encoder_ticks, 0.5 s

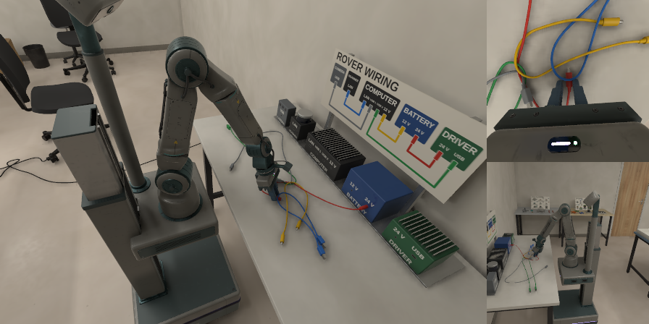R joints 19 6 8 144 -52 16 82, 398 -118 815, 27 -27 -92, -70 -71 0, 19. Torso joints 384. Base. Camera 21 -631 1540, 31 67 -67, 92 -38 4
2267,2121,2135,3690,1456,2233,2976,19,384,0,0,2048

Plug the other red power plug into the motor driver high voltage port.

2272,2129,2130,3683,1454,2229,2969,19,384,0,0,2048
